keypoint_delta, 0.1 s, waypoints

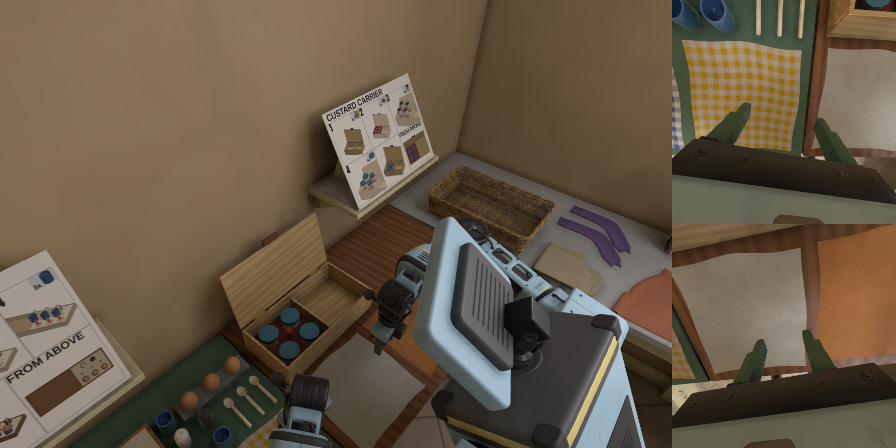R 135 1016 682, -6 100 4, 60 0 80, 51. L -79 992 449, -13 98 17, 79 0 62, 89. Base. Camera 1141, 0 65 76, 100 0 0

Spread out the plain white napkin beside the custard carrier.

R512504491500500499500500499 L523508503493501492510500503 B500500500
